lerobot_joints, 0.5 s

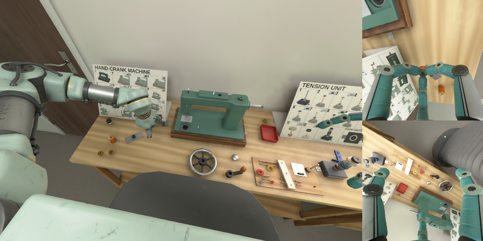R joints 102 75 -70 132 -122 144 95, 303 -350 398, 0 0 -100, 0 100 0, 142, tips 0 -82 147, 71 41 147, -71 41 147. L joints 87 45 -113 116 -140 82 -105, 466 227 124, 20 6 -98, -92 -32 -20, 14, tips 0 15 133, 12 -7 133, -14 -7 133. Torso joints 463. Base. Head 10 52. Camera 100 12 692, 61 10 -79, 17 -99 0
{"right_j1.pos": 102.4, "right_j2.pos": 75.1, "right_j3.pos": -69.8, "right_j4.pos": 132.0, "right_j5.pos": -122.0, "right_j6.pos": 144.1, "right_j7.pos": 95.1, "right_grip.pos": 100, "right_thumb_x.pos": 0.0, "right_thumb_y.pos": -81.8, "right_thumb_z.pos": 146.7, "right_index_x.pos": 70.7, "right_index_y.pos": 40.8, "right_index_z.pos": 146.7, "right_middle_x.pos": -70.7, "right_middle_y.pos": 40.8, "right_middle_z.pos": 146.7, "left_j1.pos": 87.4, "left_j2.pos": 44.5, "left_j3.pos": -113.0, "left_j4.pos": 116.1, "left_j5.pos": -139.7, "left_j6.pos": 82.1, "left_j7.pos": -105.2, "left_grip.pos": 10, "left_thumb_x.pos": 0.0, "left_thumb_y.pos": 15.5, "left_thumb_z.pos": 132.9, "left_index_x.pos": 12.1, "left_index_y.pos": -7.3, "left_index_z.pos": 132.7, "left_middle_x.pos": -13.9, "left_middle_y.pos": -7.3, "left_middle_z.pos": 132.6, "t1.pos": 463.2, "forward.pos": 0.0, "left.pos": 0.0, "turn_left.pos": 0.0, "pan.pos": 9.7, "tilt.pos": 51.8}

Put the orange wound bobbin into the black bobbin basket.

{"right_j1.pos": 102.4, "right_j2.pos": 75.2, "right_j3.pos": -69.8, "right_j4.pos": 132.1, "right_j5.pos": -121.9, "right_j6.pos": 144.1, "right_j7.pos": 95.2, "right_grip.pos": 100, "right_thumb_x.pos": 0.0, "right_thumb_y.pos": -81.8, "right_thumb_z.pos": 146.7, "right_index_x.pos": 70.7, "right_index_y.pos": 40.8, "right_index_z.pos": 146.8, "right_middle_x.pos": -70.7, "right_middle_y.pos": 40.8, "right_middle_z.pos": 146.8, "left_j1.pos": 84.5, "left_j2.pos": 24.2, "left_j3.pos": -112.1, "left_j4.pos": 104.5, "left_j5.pos": -139.3, "left_j6.pos": 79.9, "left_j7.pos": -109.7, "left_grip.pos": 0, "left_thumb_x.pos": 0.0, "left_thumb_y.pos": 10.8, "left_thumb_z.pos": 130.3, "left_index_x.pos": 7.2, "left_index_y.pos": -2.5, "left_index_z.pos": 128.7, "left_middle_x.pos": -8.6, "left_middle_y.pos": -3.6, "left_middle_z.pos": 129.3, "t1.pos": 463.2, "forward.pos": 0.1, "left.pos": 0.1, "turn_left.pos": 0.0, "pan.pos": 9.7, "tilt.pos": 51.8}
